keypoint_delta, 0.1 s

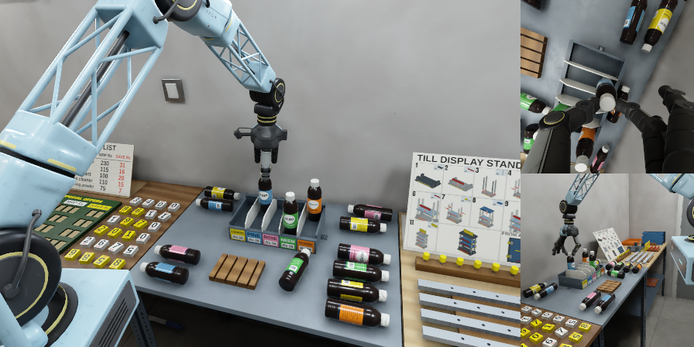R -14 519 993, -7 100 5, 3 -5 100, 20, tips 0 -23 176, 30 95 176, 0 21 178, -30 94 176. Base. Camera 717, -3 47 88, 100 6 0

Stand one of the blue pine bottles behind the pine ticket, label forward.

R499507500501500516500501486t500514495i500500500m500478492r500501500
